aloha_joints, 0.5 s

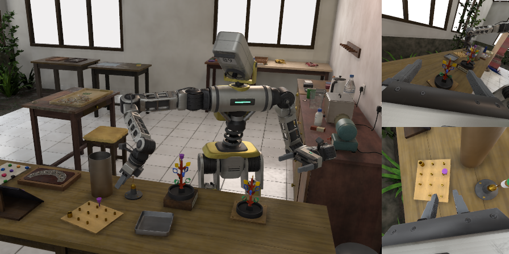R joints 89 86 -109 103 -121 90 -44, 324 -562 936, -15 -52 -84, -92 38 -7, 36. L joints -4 18 13 116 -80 80 -64, 380 145 1017, 29 -95 -9, -96 -30 0, 110. Torso joints 462. Base. Camera 1675 -481 1649, -93 14 -33, 14 99 2
[-0.072, 0.322, 0.225, 2.022, -1.392, 1.388, -1.116, 1.00, 1.552, 1.498, -1.897, 1.792, -2.115, 1.571, -0.772, 0.33, 0.462, 0.000, 0.000, 0.000]

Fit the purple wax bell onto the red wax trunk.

[-0.072, 0.322, 0.225, 2.022, -1.392, 1.389, -1.116, 1.00, 1.439, 1.527, -1.956, 1.631, -2.183, 1.366, -0.960, 0.33, 0.462, 0.000, 0.000, 0.000]
